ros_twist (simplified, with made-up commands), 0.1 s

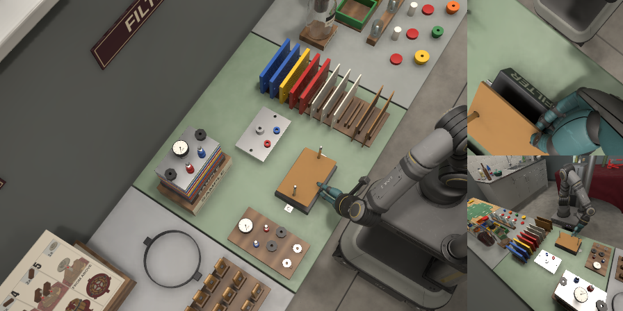R 361 217 851, 95 -20 -23, -24 -4 -97, 0, tips 14 36 103, 18 48 105, 3 48 105. Base. Camera 220 682 2215, 28 -28 -92, -83 -56 -8

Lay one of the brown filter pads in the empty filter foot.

twist: {linear: {x: 0.000, y: 0.000, z: 0.000}, angular: {x: 0.00, y: 0.00, z: 0.00}}
gripper: {position: 0.000}
thumb: {thumb_x: 0.000, thumb_y: 0.000, thumb_z: 0.000}
index: {index_x: 0.000, index_y: 0.000, index_z: 0.000}
middle: {middle_x: 0.000, middle_y: 0.000, middle_z: 0.000}
cmd_vel: {linear: {x: 0.000, y: 0.000}, angular: {z: 0.00}}
